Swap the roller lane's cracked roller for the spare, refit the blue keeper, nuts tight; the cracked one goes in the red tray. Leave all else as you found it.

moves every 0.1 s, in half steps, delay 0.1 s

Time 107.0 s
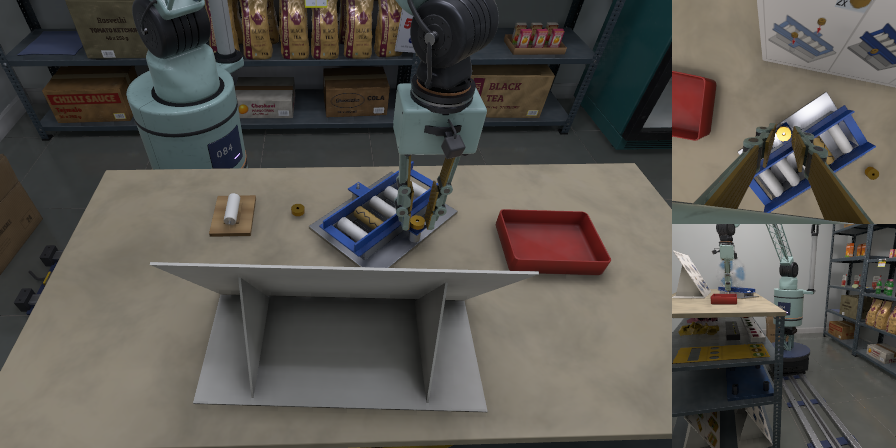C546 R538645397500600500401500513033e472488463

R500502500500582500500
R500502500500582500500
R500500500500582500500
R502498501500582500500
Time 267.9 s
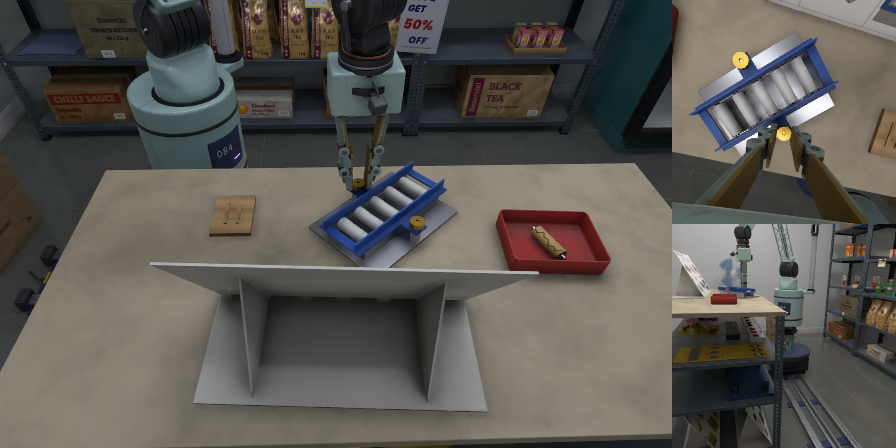C546 R512645424500600500400500504026e456472480

R500500497500582500500
R498498499500582500500
R498498499500580500500
R498498499500580500500
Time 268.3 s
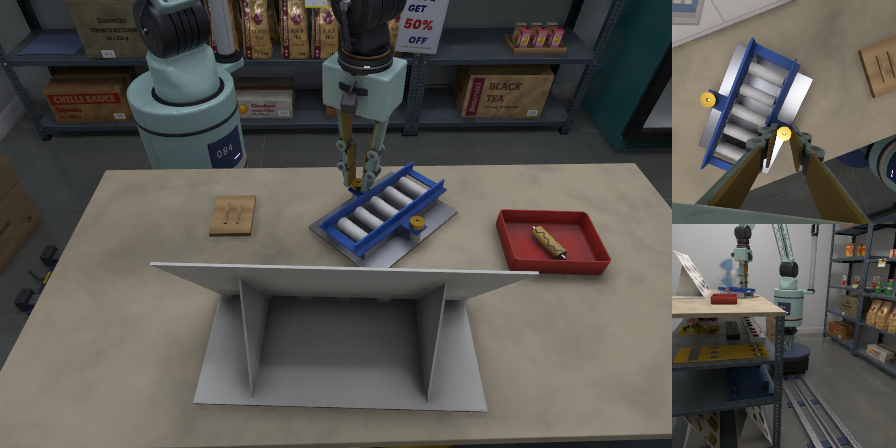C546 R512645424500600500421500562026e456472479

R498498499499582502500
R498498499499582502500
R498498499500582500500
R498498499500582500500
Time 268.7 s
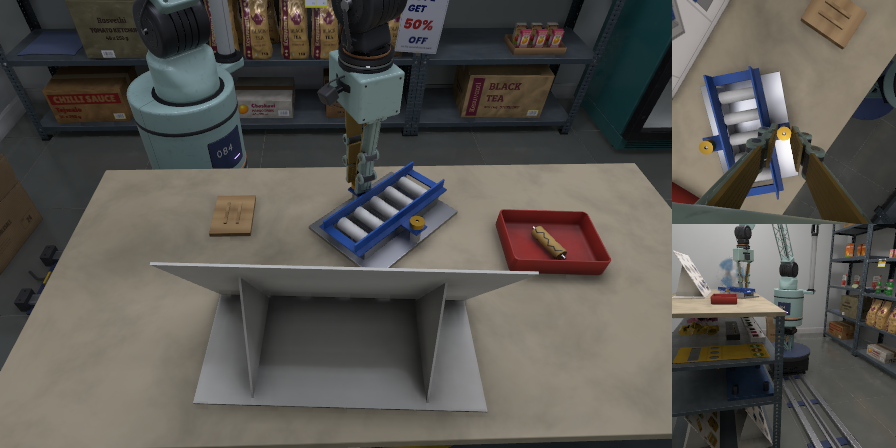C546 R512645424499600500471500596026e456472479

R498498499500582500500
R498498499499582502500
R498498499499582502500
R500498500499572502500
